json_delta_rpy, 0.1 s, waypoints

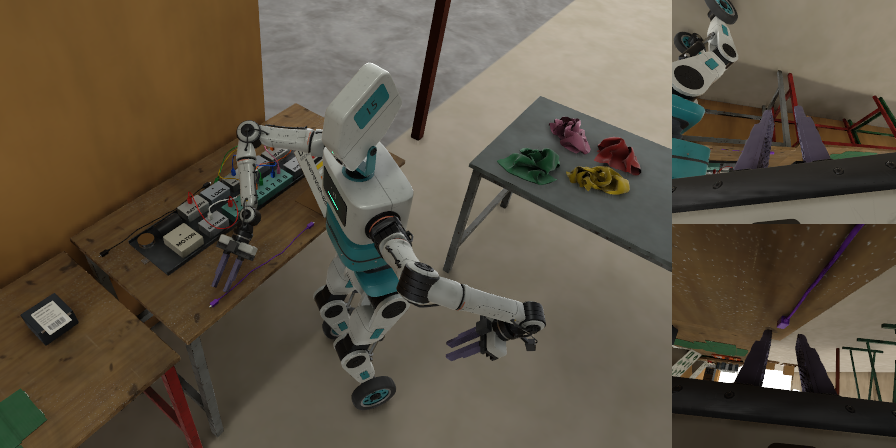R 543 -3 49, 58 56 -59, -69 72 0, 35. L -2 555 226, 50 -30 -81, 52 85 0, 31. Base. Camera 623 1131 1496, -28 -64 -72, -93 35 5

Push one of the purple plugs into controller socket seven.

{"right": {"position": {"x": 12.6, "y": 5.9, "z": -10.3}, "rotation": {"roll": 0.0, "pitch": -0.1, "yaw": 0.0}}, "left": {"position": {"x": -0.8, "y": -0.5, "z": -0.6}}}
